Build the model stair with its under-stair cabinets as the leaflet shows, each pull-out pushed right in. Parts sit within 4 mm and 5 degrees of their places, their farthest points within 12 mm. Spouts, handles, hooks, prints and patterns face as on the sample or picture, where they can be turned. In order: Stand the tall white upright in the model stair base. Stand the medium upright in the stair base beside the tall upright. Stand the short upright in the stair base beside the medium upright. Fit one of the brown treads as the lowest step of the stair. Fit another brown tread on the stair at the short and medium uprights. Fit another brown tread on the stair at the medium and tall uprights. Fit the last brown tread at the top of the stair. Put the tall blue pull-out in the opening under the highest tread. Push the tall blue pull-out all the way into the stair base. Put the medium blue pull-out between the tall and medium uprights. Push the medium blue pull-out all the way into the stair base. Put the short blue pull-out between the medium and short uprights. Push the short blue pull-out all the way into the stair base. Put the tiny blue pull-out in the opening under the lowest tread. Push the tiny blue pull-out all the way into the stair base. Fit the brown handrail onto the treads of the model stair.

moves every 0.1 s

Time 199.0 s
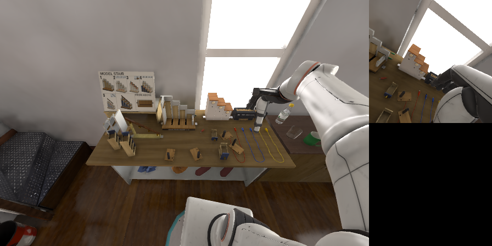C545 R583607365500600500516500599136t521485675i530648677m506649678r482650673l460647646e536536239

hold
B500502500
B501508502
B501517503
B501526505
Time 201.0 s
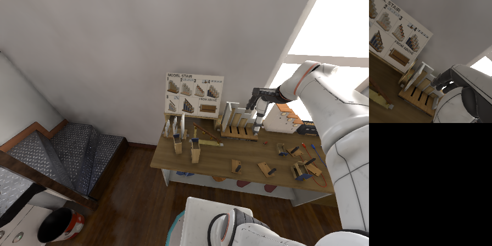C545 R583607365500600499516500599136t521485675i530648677m506649678r482650673l460647646e539536238

B503554510
B503547509
B503541508
B502535507
B501527505
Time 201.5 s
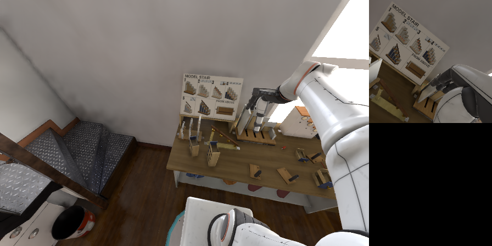C545 R583607365501600499516501599136t521485675i530648677m506649678r482650673l460647646e536536239

B501518503
B501509502
hold
hold
hold
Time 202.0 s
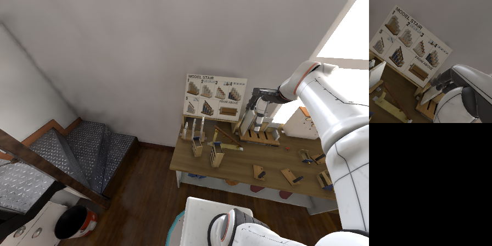C545 R583607365500600499516500599136t521484675i530648677m506649678r482650673l460647646e536536239

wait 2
Rr500499500
Ri502500500m501500500r500474501l501492504
Ri503500500m502500500r501432485l504456508
Ri503500500m503500500r503412443l509416484
Rr503439428l509419444
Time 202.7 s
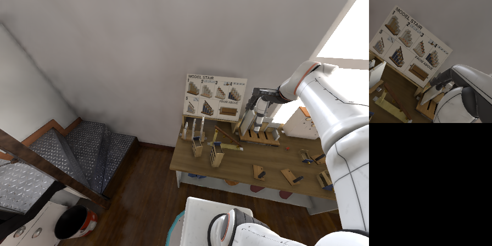C545 R583607365500600499516500599136t521484675i533648677m508649678r483581655l463599653e536536239

Rr502476441l507456433
Rr501498474l502491458
hold
R499500501500499500500t500502501i500495501m500498500r500500496l500501495
R489501509500493500500t500507501i500489501m500492500
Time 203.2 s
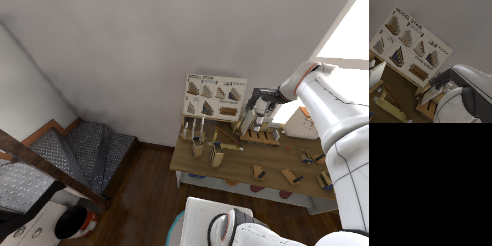C545 R583607365500600500516500599136t521484675i533647677m509649678r486557596l470554588e536536239

R476503520500484500500t500512502i501486501m500488500r500500498
R467507527500477500500t500514501i501489500m500488500
R463510530500473500500i500489500m500488500
R463514530500471501500i500489500m500488500
R465516529501470502500i500489500m500488500
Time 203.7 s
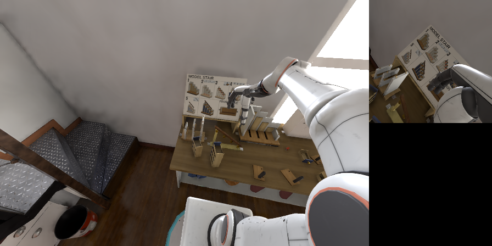C545 R566611378502600499474502596106t522502679i534627678m509630678r486557594l469555585e543534252

R467518527501470502500t500501498i500489500m500488500
R468519526501470502500t500507499i500489500m500488500
R468520525501470502500t500511500i500489500m500488500
R469522524501470501500t500511500i500488500m500488500
R469524524501471501500t500512500i500488500m500488500
